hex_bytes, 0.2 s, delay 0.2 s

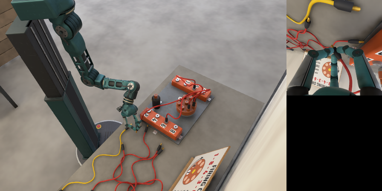R -126 1096 671, 28 81 -51, 89 -3 45, 11, tips 0 -11 152, 14 8 151, -12 7 150. Base. Camera 1180, -6 77 64, 100 8 0

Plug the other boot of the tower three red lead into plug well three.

7E782178D7256E7A3DFF7800800800800800800800800800800800800
